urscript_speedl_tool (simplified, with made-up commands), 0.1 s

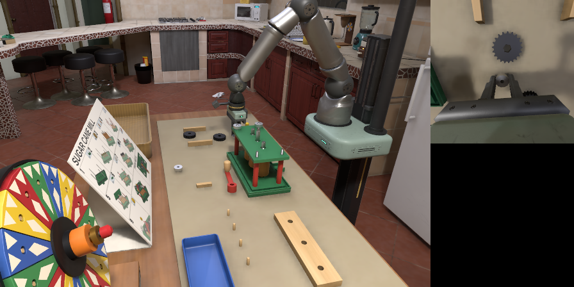R 89 565 1213, 0 100 0, -27 0 96, 28. Base. Camera 592, 0 45 90, 100 -1 0

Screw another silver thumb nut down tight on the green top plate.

speedl(in_tool([-0.001, 0.001, -0.067, 0.00, -0.01, -0.22]), a=5)
rq_move(255)
set_base([0.000, 0.000, 0.00])
